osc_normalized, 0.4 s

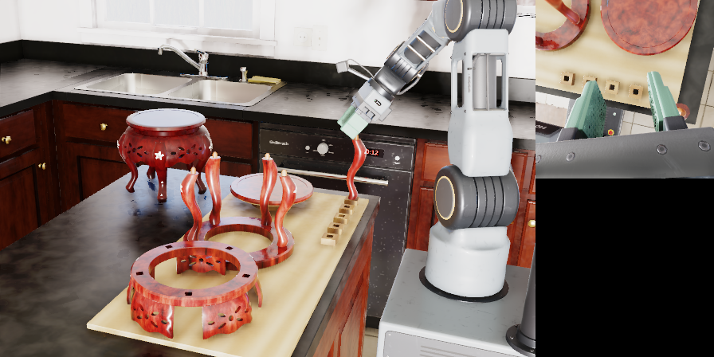R 353 -293 1135, 58 21 -79, 34 -94 0, 46. Base. Camera 56 1137 1519, 30 -89 -33, -94 -33 2

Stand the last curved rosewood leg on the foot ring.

[-0.238, -0.330, -0.055, 0.002, 0.001, -0.406, 0.02, 0.000, 0.000, 0.000]
